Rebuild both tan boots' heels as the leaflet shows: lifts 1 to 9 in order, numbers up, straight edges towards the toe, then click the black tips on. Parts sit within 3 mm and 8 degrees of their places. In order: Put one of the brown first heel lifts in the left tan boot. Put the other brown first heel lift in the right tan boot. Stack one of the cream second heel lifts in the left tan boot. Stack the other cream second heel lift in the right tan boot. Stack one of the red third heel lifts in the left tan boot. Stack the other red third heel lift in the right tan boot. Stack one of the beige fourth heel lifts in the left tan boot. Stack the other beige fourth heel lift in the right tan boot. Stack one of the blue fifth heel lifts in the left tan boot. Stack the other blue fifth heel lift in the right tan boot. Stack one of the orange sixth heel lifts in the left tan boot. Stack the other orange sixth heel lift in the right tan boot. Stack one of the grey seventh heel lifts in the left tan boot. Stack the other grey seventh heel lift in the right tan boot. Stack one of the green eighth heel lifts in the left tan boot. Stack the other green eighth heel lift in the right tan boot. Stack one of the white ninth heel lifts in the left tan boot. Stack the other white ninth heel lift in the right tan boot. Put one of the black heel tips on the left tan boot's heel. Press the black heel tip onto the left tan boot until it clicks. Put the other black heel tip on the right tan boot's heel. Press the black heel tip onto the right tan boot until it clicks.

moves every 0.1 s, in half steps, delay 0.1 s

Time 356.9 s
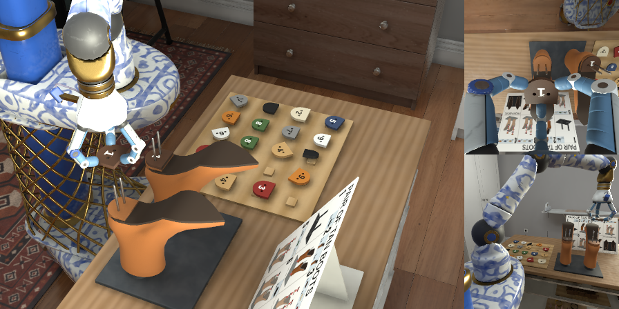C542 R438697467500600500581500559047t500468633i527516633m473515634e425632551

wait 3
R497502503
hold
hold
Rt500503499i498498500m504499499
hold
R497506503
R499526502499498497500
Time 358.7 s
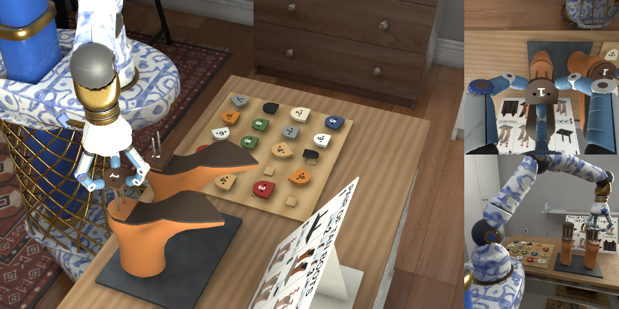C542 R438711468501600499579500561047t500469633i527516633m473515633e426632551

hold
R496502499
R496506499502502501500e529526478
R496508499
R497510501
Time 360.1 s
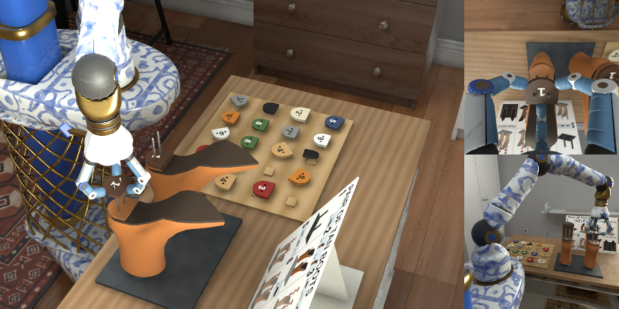C542 R438718467501600500580500560047t500469633i527516633m473515633e428635548

R498548499
R498546499
R497532501
R497520501m503499500
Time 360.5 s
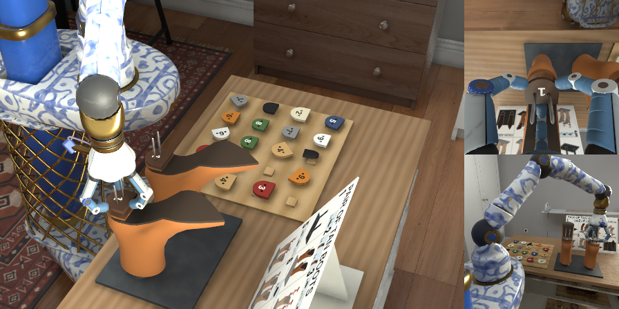C542 R438728467501600500580499560047t500469633i528516633m473515633e429637546

hold
R498504499
hold
hold
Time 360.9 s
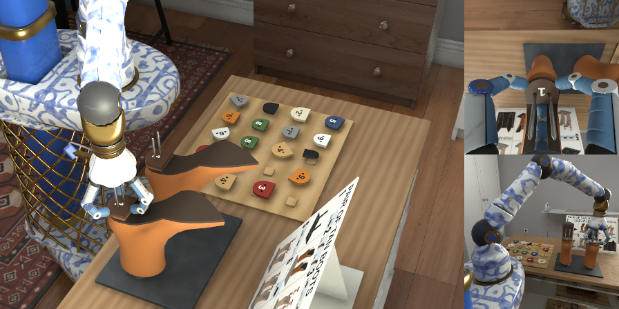C542 R438729467501600500580500560047t500469633i528516633m473516634e429637546

R497500501t500502499i497499499m502498499
Rt500501500i499500500m501499500
Rt500500501i500500501m500500501
Rt500499501i501501502m499501502
Rt500498502i502501503m498501503
R497498501t500497504i502501504m498501504
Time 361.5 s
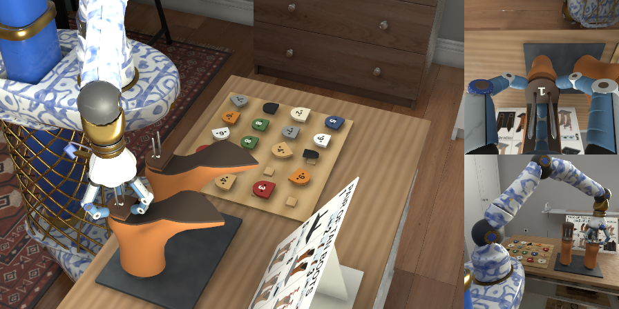C542 R438729467501600500580500560050t500468634i529517635m472517635e429637546

R497484501t500496505i503502505m497502505
R497466501t500498503i502501503m496503505
R496442501m497501502
R495424502t500499500i501501500
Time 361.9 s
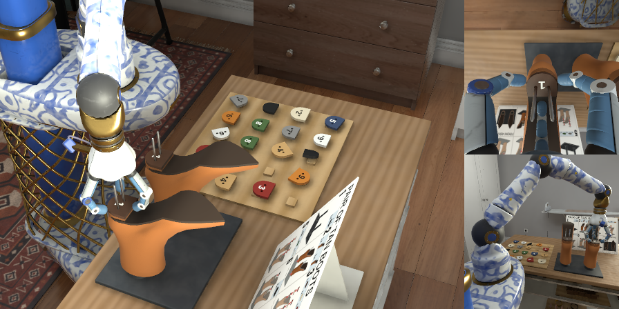C542 R438722467501600500580500560058t500464639i532518640m468519641e428635548

R495420502m499500499
R497426503
R497446501502500501500t500498501
R497466501
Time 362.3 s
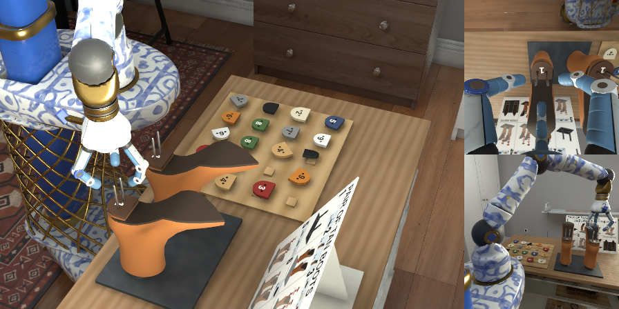C542 R438706467500600500580500560060t500463639i533519640m467519640e426632551

R497484501
hold
hold
hold
hold
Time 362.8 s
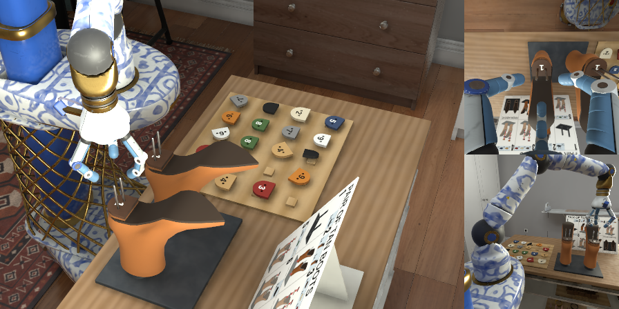C542 R438704467500600500580500560061t500462640i533519640m467519640e426632551

Rm499500500
Rt500494503i505503503m494503503
Rt500480508i517510508m483510508
Rt500468508i529517508m473516508
Rt500468503i529517503m474516503
Ri521512498m479512498
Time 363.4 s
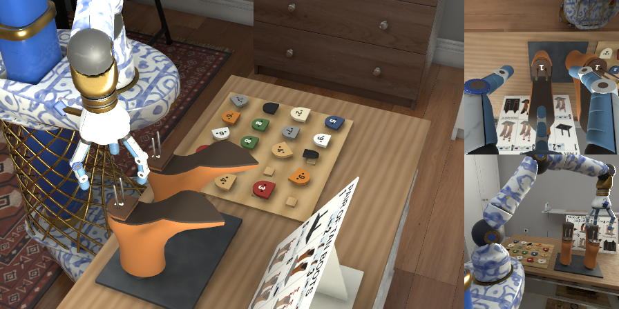C542 R438704467500600500580500560113t500435649i556532649m445532649e426632551

Rt500488498i510506498
hold
Rt500497499
hold
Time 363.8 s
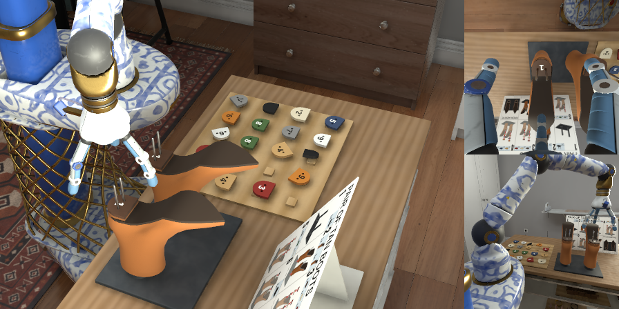C542 R438704467500600500580500560142t500418647i571541647m430541646e426632551

R499502504t500506500i498498500m503498500
R508500513t500511500i493496500m508496500
R520498528t500512500i490494500m511494500
R533490545t500509500i491495500m510494500
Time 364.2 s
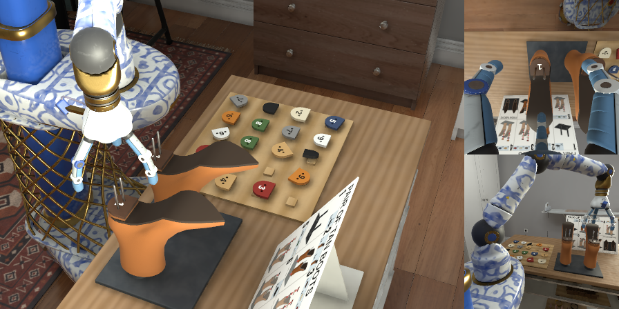C542 R441704470500600500580500560129t500428647i564537647m438536647e427631553

R542482561t500507500i491495500m510494500
R548472574t500505500i491495500m510494500
R549466583t500505500i491495500m510494500
R547464589t500506500i491495500m510494500
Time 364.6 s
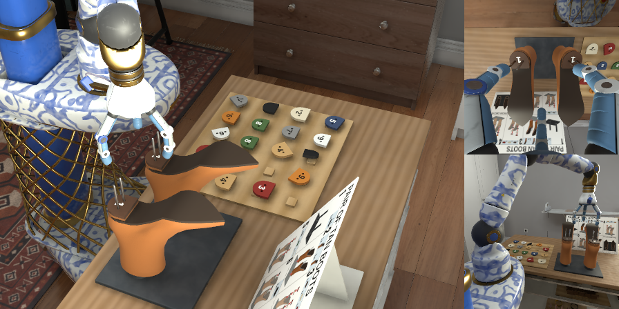C542 R450699482500600500580500560108t500436647i554531647m448530647e427626562

R544464592t500507500i491495500m510494500
R540468597t500508500i491495500m510494500
R537478600t500508500i490494500m510494500
R531492604t500508500i490494500m509495500
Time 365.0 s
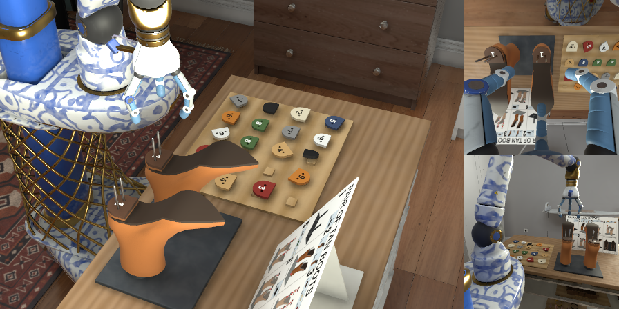C542 R461691505500600499580500560081t500446647i542524647m462522647e421618581

R526512602t500508500i490494500m504498500
R518538595t500509500i495497500m504498500
R513562585t500512500i496498500m502499500
R507582566t500502499i495497499m505497499
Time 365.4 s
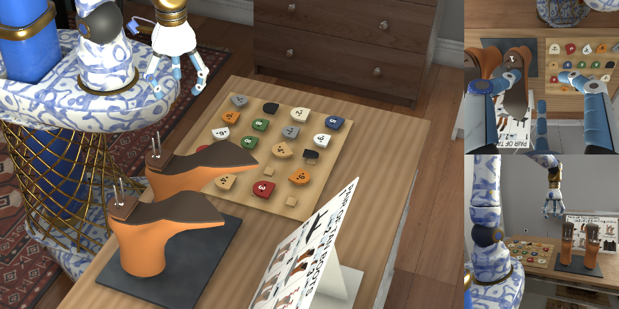C542 R466698525500600499580501560063t500458647i533519647m467519647e413615592

R503596552t500504499i491495498m508495498
R499602538t500501500i499500500m501500500
R498604529t500505500i498499500m502499500
R497608522t500503500i504502500m496502501
